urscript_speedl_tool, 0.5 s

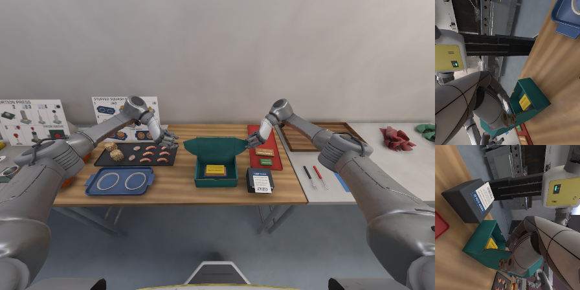R 155 536 529, -70 70 14, -20 0 -98, 17, tips 15 27 134, 17 74 135, 7 47 80, -11 43 71. L -207 505 510, 72 65 25, -20 -14 97, 18, tips 15 -27 134, 17 -74 135, 7 -47 80, -11 -43 71. Base. Head 0 46. Camera 1623, 0 72 69, 100 0 0

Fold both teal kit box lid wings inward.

speedl(in_tool([0.000, 0.000, 0.000, 0.00, 0.00, 0.00]), a=5) # right
rq_move(213) # right
set_thumb([0.000, 0.000, 0.000]) # right
set_index([0.000, 0.000, 0.000]) # right
set_middle([0.000, 0.000, 0.000]) # right
set_ring([0.000, 0.000, 0.000]) # right
speedl(in_tool([-0.003, -0.001, 0.081, 0.15, 0.06, -0.19]), a=5) # left
rq_move(212) # left
set_thumb([0.000, 0.000, 0.000]) # left
set_index([0.000, 0.000, 0.000]) # left
set_middle([0.000, 0.000, 0.000]) # left
set_ring([0.000, 0.000, 0.000]) # left
set_base([0.000, 0.000, 0.000])
set_head([0.00, 0.00])
